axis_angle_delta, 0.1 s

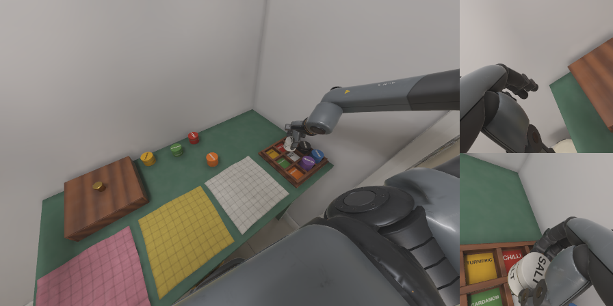R 429 -480 913, 0 1 -100, 83 -55 0, 45, tips 17 16 123, 26 77 125, 6 77 125, -14 43 57. L 420 438 1059, 0 -1 -100, -96 -26 0, 96, tips 17 13 122, 29 -106 123, 6 -107 125, -18 -107 121. Base. Head -26 49. Camera 121 -34 1378, 59 -29 -75, -44 -90 0

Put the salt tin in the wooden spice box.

right position: -1.4 -2.2 -0.7; rotation: -0.38 0.22 -0.90 1.1; gripper: 3.0; thumb: 0.2 2.0 -0.4; index: -0.1 -0.9 -0.2; middle: 0.0 -1.1 -0.3; ring: 0.0 0.0 0.0
left position: 0.0 0.0 0.0
base: 0.0 0.0 0.0
